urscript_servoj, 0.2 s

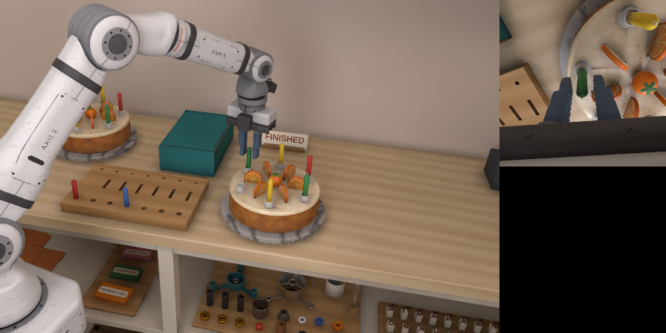R joints 26 36 79 0 65 -22, 614 -269 137, 0 0 -100, -6 -100 0, 24. Torso joints 472. Base. Camera -398 -674 752, 80 32 -52, 39 -92 4
servoj([0.4523, 0.6284, 1.3806, 0.0030, 1.1382, -0.3920])
rq_move(200)
set_torso([0.472])
set_base([0.000, 0.000, 0.0000])

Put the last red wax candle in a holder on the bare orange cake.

sync()
